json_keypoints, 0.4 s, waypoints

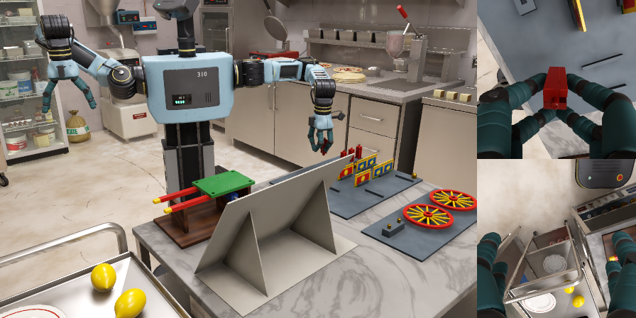R 263 -394 365, 0 0 -100, 0 100 0, 112, tips 19 -66 131, 19 66 131, -19 66 131, -19 -66 131. L 279 428 135, -4 0 -100, 100 3 -4, 12, tips 18 14 130, 19 -14 131, -19 -6 127, -19 5 128. Base. Camera 1523 -227 645, -90 25 -37, 28 96 -2
{"right": {"points": [262.6, -393.9, 485.2, 262.6, -459.6, 365.1, 262.5, -327.9, 365.3], "thumb": [18.6, -65.9, 131.2], "index": [18.6, 65.7, 131.2], "middle": [-18.6, 65.7, 131.2], "ring": [-18.6, -65.7, 131.2]}, "left": {"points": [283.6, 428.1, 255.4, 294.9, 428.1, 134.9, 263.4, 427.1, 136.1], "thumb": [18.4, 13.6, 130.0], "index": [18.6, -14.2, 130.7], "middle": [-18.6, -5.7, 127.2], "ring": [-18.6, 5.3, 127.5]}, "base": [0.0, 0.0, 0.000]}

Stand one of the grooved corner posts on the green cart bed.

{"right": {"points": [263.2, -394.2, 485.0, 263.0, -459.7, 364.8, 262.9, -328.0, 365.2]}, "left": {"points": [349.5, 307.2, 298.2, 352.3, 301.1, 178.0, 334.6, 310.3, 178.8], "thumb": [18.4, -0.8, 123.4], "index": [18.6, 8.9, 119.6], "middle": [-18.6, 7.5, 119.9], "ring": [-18.6, -8.1, 120.5]}, "base": [0.0, 0.1, 0.000]}
